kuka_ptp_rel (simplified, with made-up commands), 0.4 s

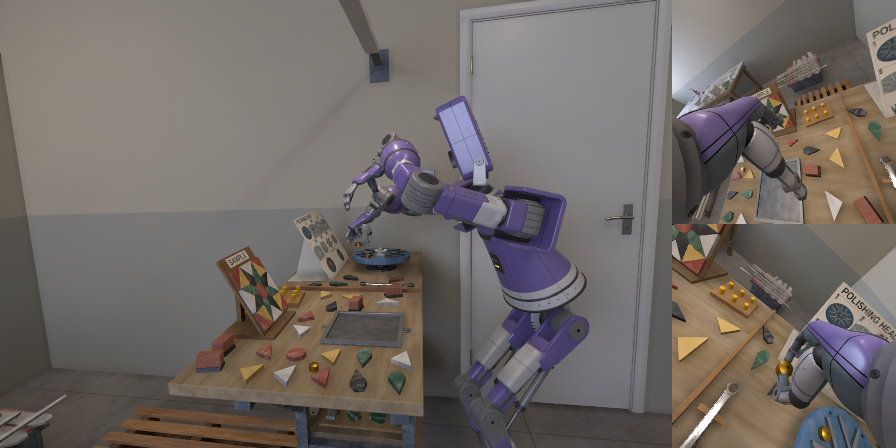R joints 97 77 -55 131 61 -88 65, 461 -296 158, 0 0 -100, 96 -27 0, 11, tips 17 29 107, 18 63 108, 6 45 63, -10 43 55. L joints 134 4 -62 92 66 -115 77, 479 -78 343, 0 0 -100, -100 0 0, 96, tips 15 12 123, 21 -106 124, 4 -106 125, -13 -107 122. Torso joints 394. Base. Camera 755 1229 480, -13 -98 -15, -99 14 -5

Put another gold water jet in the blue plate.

R: PTP_REL {A1 0.03, A2 -0.08, A3 0.00, A4 0.02, A5 -0.02, A6 -0.10, A7 0.05}
R: GRIP(0.0)
L: PTP_REL {A1 -0.02, A2 0.08, A3 0.03, A4 0.08, A5 0.02, A6 0.00, A7 0.00}
SET_base({forward -20.7, left -55.3, turn_left 0.05})
